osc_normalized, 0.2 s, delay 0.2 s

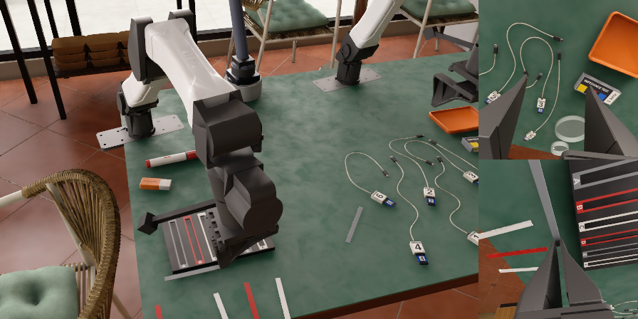R 530 -295 38, 3 17 -98, -99 17 0, 7. L 398 296 119, -4 -3 -100, 2 100 -3, 75. Camera 963 -473 610, -71 34 -62, 43 90 0

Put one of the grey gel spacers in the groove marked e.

[-0.036, 0.048, -0.001, -0.005, -0.025, -0.386, 0.87, 0.000, 0.000, 0.000, 0.000, 0.000, 0.000, -1.00]
